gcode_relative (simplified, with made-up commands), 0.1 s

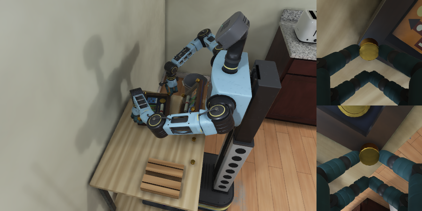R 359 -288 59, -4 -3 -100, 63 -78 0, 18, tips 18 -17 130, 19 17 131, -19 5 126, -19 -6 126. L 506 11 59, -3 4 -100, -78 -62 0, 18, tips 19 17 130, 19 -18 131, -19 -5 126, -19 5 126. Base. Camera 180 797 1089, 17 -66 -73, -97 -23 -2

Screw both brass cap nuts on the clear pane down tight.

T1 G91 G1 X-0.6 Y1.0 Z-0.3 A0.0 B0.1 C-3.0 S2.1
T1 M100 (thumb) 0.4 -1.4 1.3
T1 M100 (index) 0.0 1.3 2.0
T1 M100 (middle) 0.0 1.7 3.2
T1 M100 (ring) 0.0 -2.0 3.0
T2 G91 G1 X0.9 Y0.9 Z0.2 A0.0 B0.1 C-3.0 S2.5
T2 M100 (thumb) 0.0 -1.1 -0.3
T2 M100 (index) 0.0 1.0 -1.0
